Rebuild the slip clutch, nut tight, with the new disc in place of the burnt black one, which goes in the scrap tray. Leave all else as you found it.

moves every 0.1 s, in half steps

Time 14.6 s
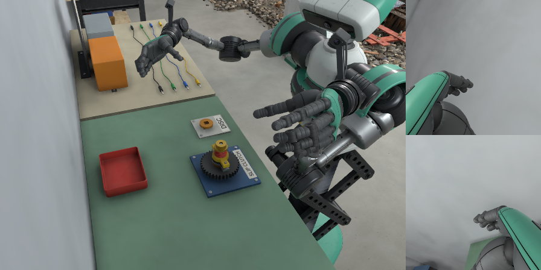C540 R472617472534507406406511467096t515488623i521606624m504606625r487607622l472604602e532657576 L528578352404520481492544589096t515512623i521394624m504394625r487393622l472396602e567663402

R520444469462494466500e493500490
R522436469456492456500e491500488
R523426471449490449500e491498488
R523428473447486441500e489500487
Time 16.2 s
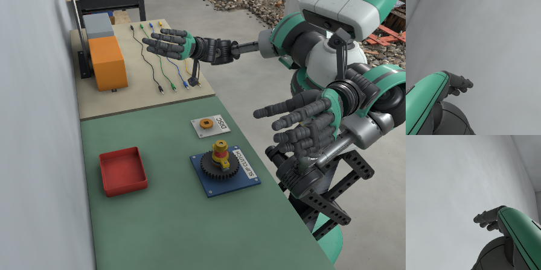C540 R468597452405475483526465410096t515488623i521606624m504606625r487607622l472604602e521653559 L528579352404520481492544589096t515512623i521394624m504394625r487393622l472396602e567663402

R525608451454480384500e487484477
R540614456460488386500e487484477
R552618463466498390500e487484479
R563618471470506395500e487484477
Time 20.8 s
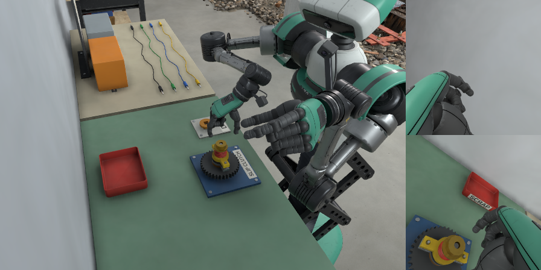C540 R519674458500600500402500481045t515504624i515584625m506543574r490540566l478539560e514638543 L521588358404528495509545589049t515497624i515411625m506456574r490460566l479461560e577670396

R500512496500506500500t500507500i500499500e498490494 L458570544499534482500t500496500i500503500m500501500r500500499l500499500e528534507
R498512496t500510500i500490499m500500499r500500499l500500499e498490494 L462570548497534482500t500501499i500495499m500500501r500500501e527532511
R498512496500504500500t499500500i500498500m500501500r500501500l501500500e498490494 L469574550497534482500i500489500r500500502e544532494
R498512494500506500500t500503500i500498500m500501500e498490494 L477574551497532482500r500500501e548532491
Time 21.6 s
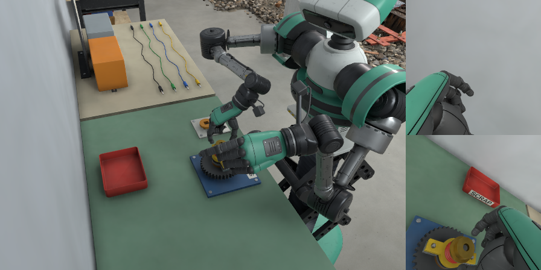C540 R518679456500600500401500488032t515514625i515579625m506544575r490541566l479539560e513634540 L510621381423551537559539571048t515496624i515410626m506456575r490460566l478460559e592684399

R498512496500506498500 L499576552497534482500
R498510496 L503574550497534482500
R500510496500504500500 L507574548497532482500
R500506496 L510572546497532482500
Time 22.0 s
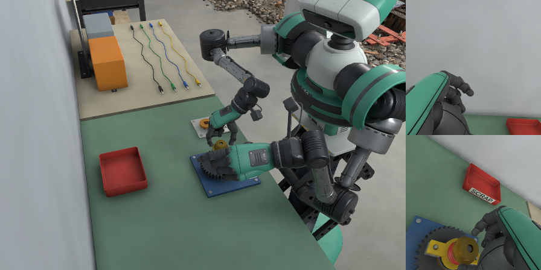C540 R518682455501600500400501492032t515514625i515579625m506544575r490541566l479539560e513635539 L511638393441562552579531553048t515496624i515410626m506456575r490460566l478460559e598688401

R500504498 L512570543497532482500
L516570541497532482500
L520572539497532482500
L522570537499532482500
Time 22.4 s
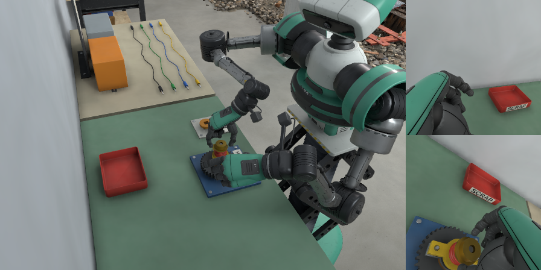C540 R517682455500600500400501492032t515514625i515579625m506544575r490541566l479539560e513636538 L515654402464569562593520532048t515496624i515410626m506456575r490460566l478460559e604691402

L526568535499534482500e518508505
L528568533497534482500
L530562528497530484500
L529558523497528484500
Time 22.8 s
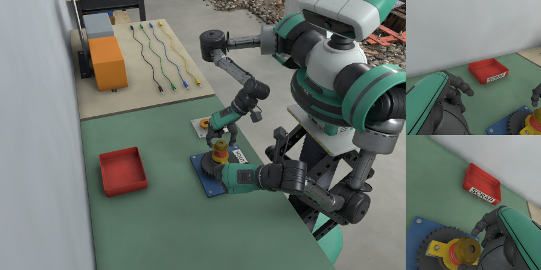C540 R517682455501600500400501492032t515514625i515579625m506544575r490541566l479539560e513636538 L521667409486573567599509511048t515496624i515410626m506456575r490460566l478460559e608693403

L525548519497524486500
L519532513499518490500
L510518507500510494500
hold
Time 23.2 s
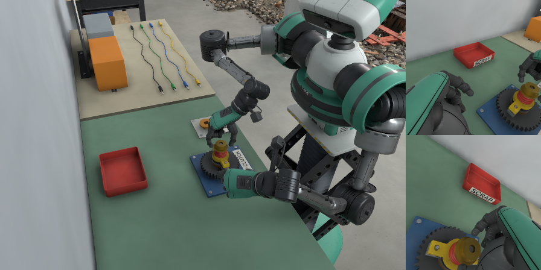C540 R517682455501600500400501492032t515514625i515579625m506544575r490541566l479539560e513636538 L526677413504574567600500495048t515496624i515410626m506456575r490460566l478460559e611693402

L502500500
hold
hold
R500498502500502500500t500505500i500495500
R498498502
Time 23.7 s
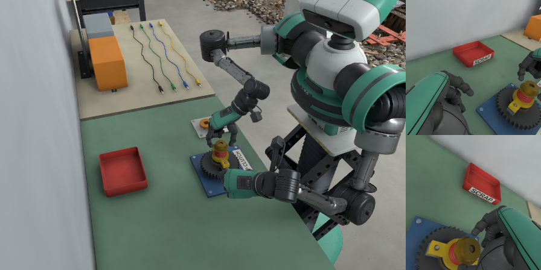C540 R517682455501600500400501492031t515514625i515578625m506544575r490541566l479539560e513636538 L527677413504574567600500494048t515496624i515410626m506456575r490460566l478460559e611693402

R498500502t500505500
R500500502500500502500t500505500i500495500
Rt500504500
Rt500504500i500495500
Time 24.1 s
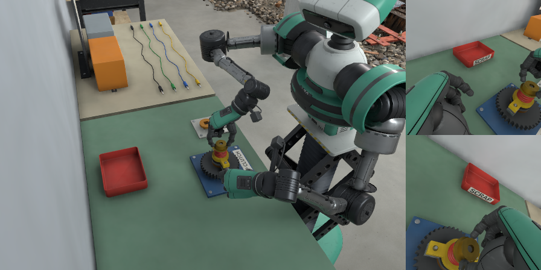C540 R517682455500600500400500493022t515521625i516572625m506543575r490541566l479539560e513636538 L527677413504574567600500495048t515496624i515410626m506456575r490460566l478460559e611693402

Rt500505500i500495500
Ri499495500
Rt499500500i499495500
Rt500508498i500493498m500500499r500500499
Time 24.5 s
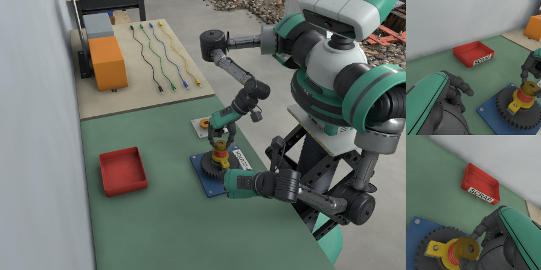C540 R517682455500600500400500493019t515522625i515568626m506543575r490541566l479539560e513636538 L527677413504574567600500495048t515496624i515410626m506456575r490460566l478460559e611693402

Rt502524493i504478493m500500497r500500497l500500498
R500500500t504538485i506466485
Rt504541483i506464483m500500497r500500497l500500497
Rt504541483i506463482m500500497r500500497
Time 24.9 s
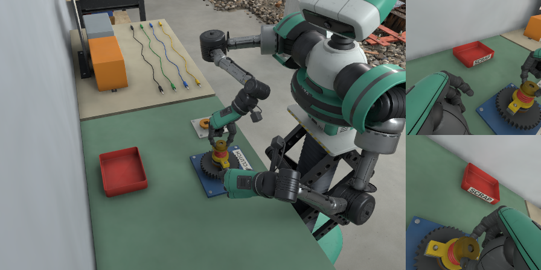C540 R517682455500600500400500493015t515525624i516566625m506544572r490540564l479540558e513636538 L527677413504574567600500495048t515496624i515410626m506456575r490460566l478460559e611693402

Rm500500497l501500498
Rm500500497r500500497l501501498
Rm500500497r500500497l501501498
hold
R500500500500498500500m500500497r500501497l500500498
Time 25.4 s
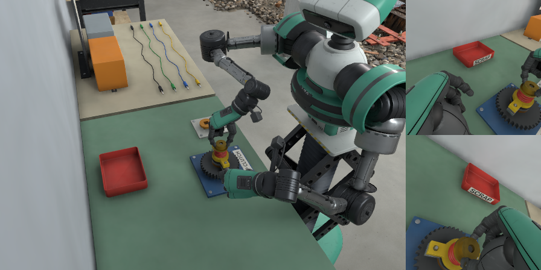C540 R517682455500600500400500493015t515525624i515566625m506544567r490540560l479540554e513636538 L527677413504574567600500495048t515496624i515410626m506456575r490460566l478460559e611693402

R500500500500484500500
R500498500500468500500m500500497l500500498
R500498500498460500500
R500500500498456500500m500501498r500501498l500501498
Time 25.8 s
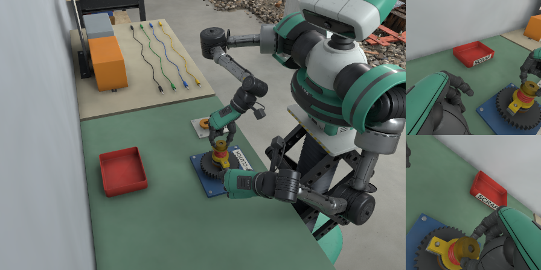C540 R517682455500600500404500474015t515525624i515566625m506544564r490541557l479540552e513635544 L527677413504574567600500495048t515496624i515410626m506456575r490460566l478460559e611693402

R500500500500436498500e509486564
R500500500500414498500
R502500500498404500500
R502500500498402500500e521488565
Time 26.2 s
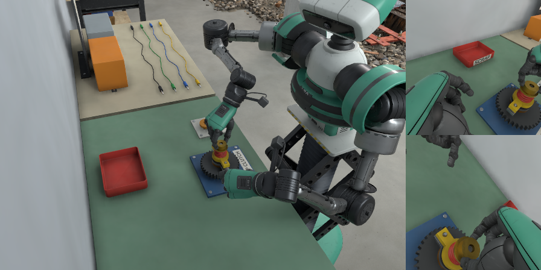C540 R517682455500600501433500425016t515525624i515567625m506545563r490542556l478541551e516633559 L527677413504574567600500495048t515496624i515410626m506456575r490460566l478460559e611693402

R502500500498404498500
R502498500498410498500
R502498498498440498500
R502498498498476500500
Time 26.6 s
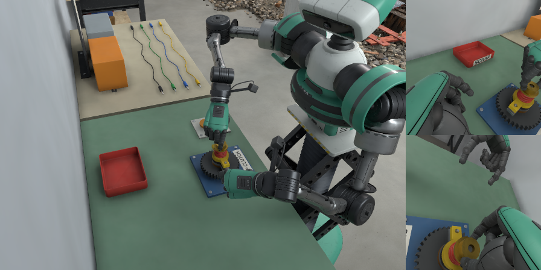C540 R517682455500600500488500401016t515525624i515566625m506545563r490542556l478541551e518631565 L526677413504574567600500495048t515496624i515410626m506456575r490460566l478460559e611693402

hold
hold
Rt504533488i506469487r499501500
R500498500500502498500t501513497i502488497r500501500
Rt500499500i500501500r500499500
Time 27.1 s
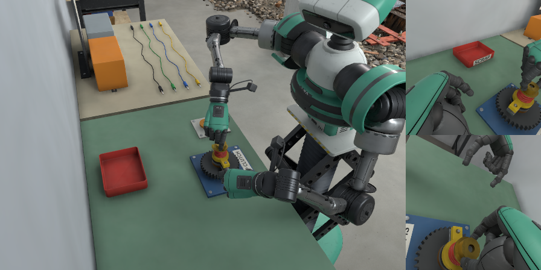C540 R517682455500600500489500401016t515525624i515566625m506545563r490542556l478541551e518632565 L526677413504574567600500495048t515496624i515410626m506456575r490460566l478460559e611693402

R502498500t500499500i500501500r500499500
R502498506t500499500i500502500
R503500512500498500500t500499500i500502500
R503500516t500495500i500504500m500500501r500500501l500500501
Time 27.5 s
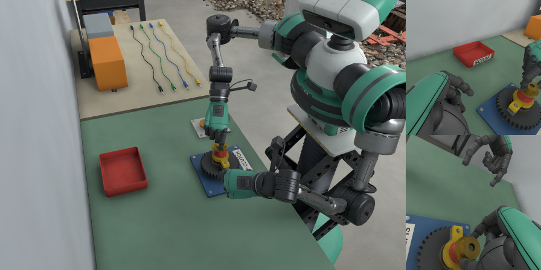C540 R518682456500600500489500401021t514523625i514572626m506545563r490541556l478541551e519632566 L527677412504574567600500495048t515496624i515410626m506456575r490460566l478460559e611693402

R503500518t501491500i501508500m500499505r500499502l500499503
R501500518t500489500i501512499m500500506r500499505
R503500516t500492500i501510499m500500506l501498505
R513500513t500496500i501506499m500500506r500502505l500499504
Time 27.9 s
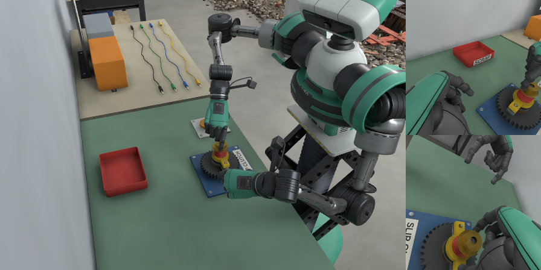C540 R518682459500600500490500401038t515512625i515586625m506544569r490540560l478540554e521632569 L527677413504574567600500495048t515496624i515410626m506456575r490460566l478460559e611693402

R525498511m500499505r500500505
R527498515i501498500r500499505l500500502
R519500523i500496500m500500502r500499503l501500502
R510500532i500495501
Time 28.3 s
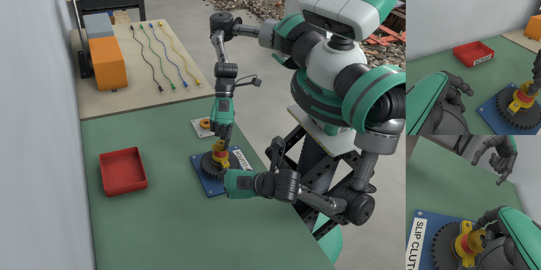C540 R522682462500600500490500401040t515511625i516590625m506543574r490540565l478539557e523632573 L527677413504574567600500495048t515496624i515410626m506456575r490460566l478460559e611693402

R498500534i500492501
R482500533i499489501l500500501
R467500528i498489501
R457502512i496490500e504492506
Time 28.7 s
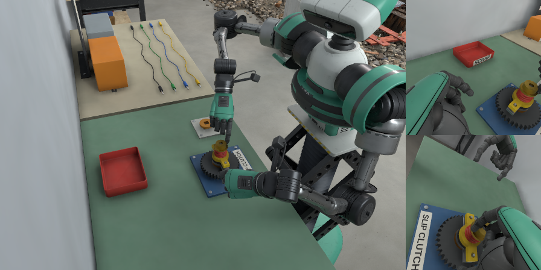C540 R521682469501600500491500400037t515511625i519582626m506544574r490540566l479539559e526631578 L527677413504574567600500495048t515496624i515410626m506456575r490460566l478460559e611693402

R454502492
R465500476i497502499
R478500467i497506500
R494500464i498511500
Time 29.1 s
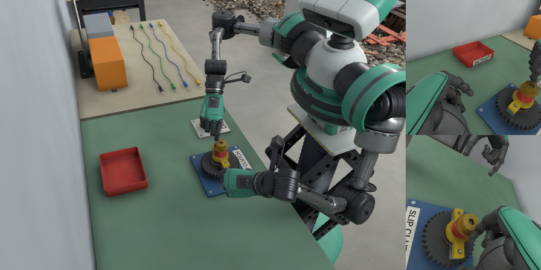C540 R514682466501600500490500401031t515511625i515571624m506544574r490540566l479539559e524631575 L526677413504574567600500494048t515496624i515410626m506456575r490460566l478460559e611693402

R510500463i499514501
R522500469i499515500
R537500478i500512500
R538498492i502505500
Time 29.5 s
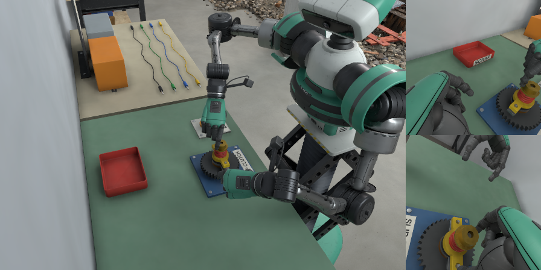C540 R517682460500600500489500401040t515511625i512588625m506544574r490540566l479539559e521631570 L526677413504574567600500495048t515496624i515410626m506456575r490460566l478460559e611693402

R534498504
R525500515i502497501
R517500523i501494500
R508500530500500500500i501494500
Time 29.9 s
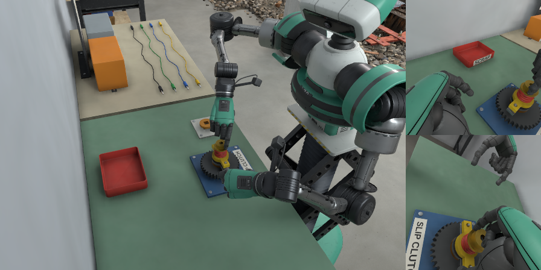C540 R523682463500600500490500401041t515511625i515591625m506544574r490540566l479539559e523631572 L527677413504574567600500495048t515496624i515410626m506456575r490460566l478460559e611693402

R498500534i500491500
R484498533i499489500
R467498528i498489500
R455500512i498492500
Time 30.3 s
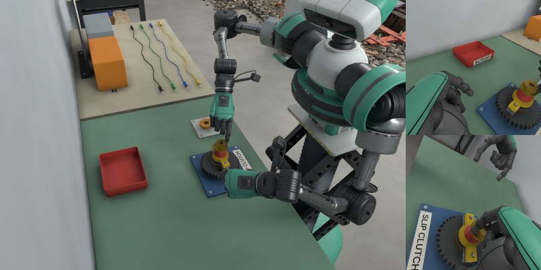C540 R521682469500600500491500400036t515511625i517580625m506544574r490540566l479539559e526631578 L527677413504574567600500495048t515496624i515410626m506456575r490460566l478460559e611693402

R454502492i497498500e491494490
R467502476i497502500
R480500467i497506500
R496500464i498510501
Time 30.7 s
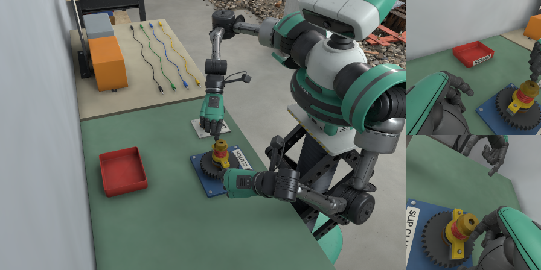C540 R514682466500600500490500401031t515511625i515571625m506544574r490540566l479539559e524630575 L526677413504574567600500494048t515496624i515410626m506456575r490460566l478460559e611693402

R508500464i499514501
R522500469i499516501
R535498478i500514500
R540498490i502507499
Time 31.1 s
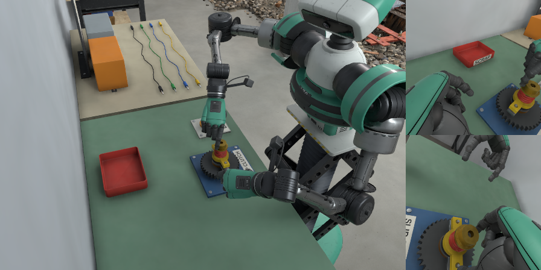C540 R515682461500600500489500401039t515511625i512586626m506544574r490540566l479539559e521631570 L526677413504574567600499495048t515496624i515410626m506456575r490460566l478460559e611693402

R534498502i503501500
R525500515i502496500
R517500525i501493501
R508500530i500493500
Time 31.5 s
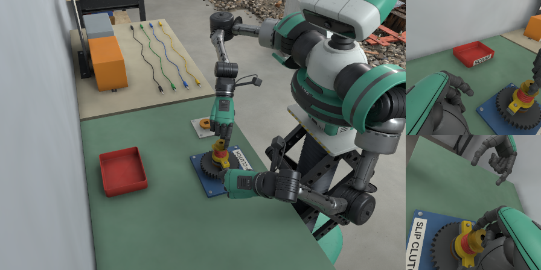C540 R523682463500600500490500401041t515511625i516590625m506544574r490540566l479539559e523631573 L527677413504574567600500495048t515496624i515410626m506456575r490460566l478460559e611693402

R498500534i499491500
R484498533i499489500
R467500528i498489500
R454500510i498492500
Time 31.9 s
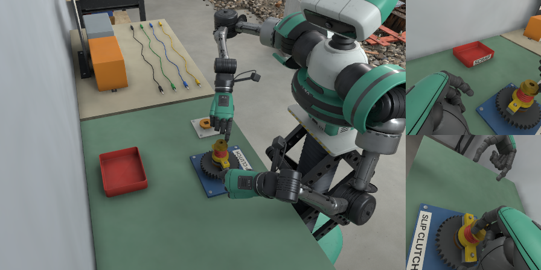C540 R521681469500600500491500400035t515511625i517579625m506544574r490540566l479539559e526631578 L527677413504574567600500495048t515496624i515410626m506456575r490460566l478460559e611693402

R456500492i497498500
R467500476e483494477
R480502467i497506500
R496500464i498510500
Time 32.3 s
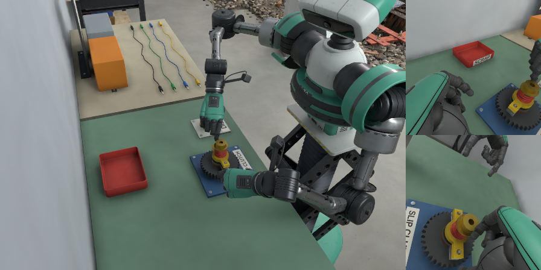C540 R514681466500600500490500401031t515511625i514570625m506544574r490540566l479539559e524630575 L526677413504574567600500494048t515496624i515410626m506456575r490460566l478460559e611693402

R510500465i499513500
R522500469i499515500
R535500478i500513500
R542500490i501507500
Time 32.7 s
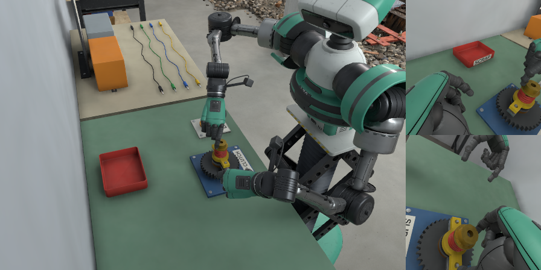C540 R516681460500600500489500401039t515511625i512587625m506544574r490540566l479539559e521631570 L526677413504574567600499495048t515496624i515410626m506456575r490460566l478460559e611693402

R536498502i502501501
R527498515i502498501
R517500525i501494501
R508500532i501492500
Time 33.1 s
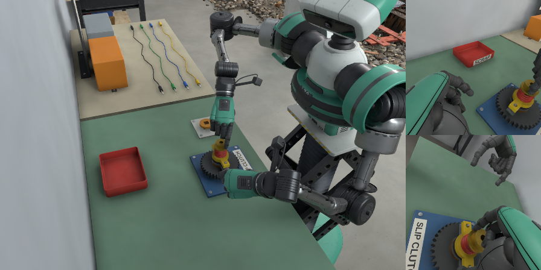C540 R523681463500600500490500401041t515511625i515590625m506544574r490540566l479539559e523631573 L527677413504574567600500495048t515496624i515410626m506456575r490460566l478460559e611693402

R498500534i500491500
R482500533i500489500
R467500526i498490500
R456500510i498493499
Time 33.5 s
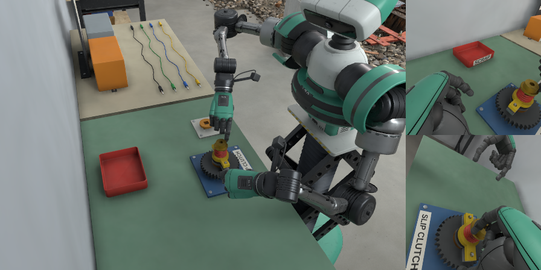C540 R521681469500600500491500400035t515511625i517579626m506544574r490540566l479539559e526631578 L527677413504574567600500495048t515496624i515410626m506456575r490460566l478460559e611693402

R456500492i498498499
R467500476i498502500
R480500467i497506501e478494469
R496500464i498510501
